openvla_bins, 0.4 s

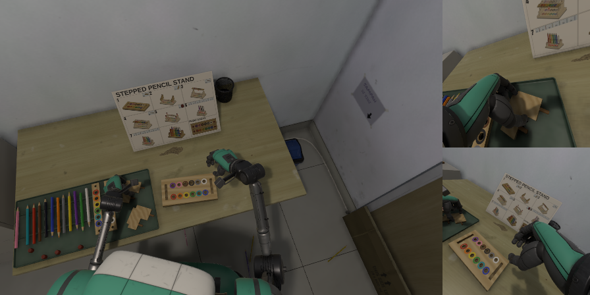R -31 77 1064, -34 42 84, -45 -86 24, 22, tips 15 28 124, 21 65 125, 4 66 125, -12 66 122, -28 68 109. L -399 165 1216, 19 27 94, 62 71 -33, 35, tips 16 -8 124, 14 -72 125, 6 -44 68, -10 -40 60, -21 -39 55. Base. Camera 1937, 1 -44 -90

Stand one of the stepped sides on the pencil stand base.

112 124 130 161 94 95 59 128 128 128 128 128 128 128 128 128 128 128 128 128 128 128 129 120 111 128 128 128 53 128 128 128 128 128 128 128 128 125 128 127 127 127 127 126 128 128 128
